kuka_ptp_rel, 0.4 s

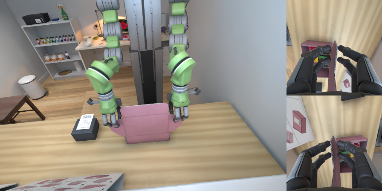R joints 1 20 24 66 50 -135 -123, 602 -204 195, 6 0 -100, -99 12 -6, 15, tips 19 -16 146, 18 15 146, -18 16 145, -18 -16 146. L joints -12 16 44 43 42 -123 -119, 606 88 195, 6 0 -100, 99 10 6, 17, tips 18 17 146, 18 -17 146, -18 -16 146, -18 17 146. Torso joints 782. Base. Camera 1017 -51 683, -77 -1 -64, 6 99 -9

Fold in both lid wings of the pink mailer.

R: PTP_REL {A1 -1.06, A2 -7.37, A3 7.14, A4 1.15, A5 -0.22, A6 -0.08, A7 30.09}
R: GRIP(1.7)
R: SET_thumb({thumb_x 0.0, thumb_y 5.3, thumb_z -1.1})
R: SET_index({index_x 0.0, index_y -6.3, index_z -2.1})
R: SET_middle({middle_x 0.0, middle_y -7.2, middle_z -1.7})
R: SET_ring({ring_x 0.0, ring_y 7.4, ring_z -1.6})
L: PTP_REL {A1 -1.35, A2 -7.04, A3 7.59, A4 -0.30, A5 -0.61, A6 0.88, A7 30.19}
L: GRIP(11.1)
L: SET_thumb({thumb_x 0.0, thumb_y 2.4, thumb_z 1.0})
L: SET_index({index_x 0.0, index_y 4.4, index_z 1.6})
L: SET_middle({middle_x 0.0, middle_y -2.0, middle_z 1.3})
L: SET_ring({ring_x 0.0, ring_y -4.6, ring_z 2.1})
